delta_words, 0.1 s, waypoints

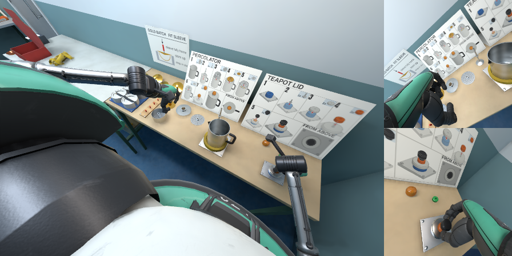R 382 568 176, 0 100 2, 96 0 28, 26, tips 14 26 124, 24 67 126, 7 67 125, -9 42 56, -22 40 52. L -93 420 409, 0 100 1, -52 1 -86, 20, tips 16 -22 107, 17 -71 107, 6 -44 74, -10 -40 66, -22 -39 60. Base. Head 31 54. Camera 1432, -1 82 57, 100 1 0

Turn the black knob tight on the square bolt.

R down 2 near 2 ccw 29 tipright 1 open 8t500496500i500505500m500505500r500500500l501500500 L left 1 near 1 open 1t500500500i499500500m500500500r500501499l500500500 B500500500 E502499
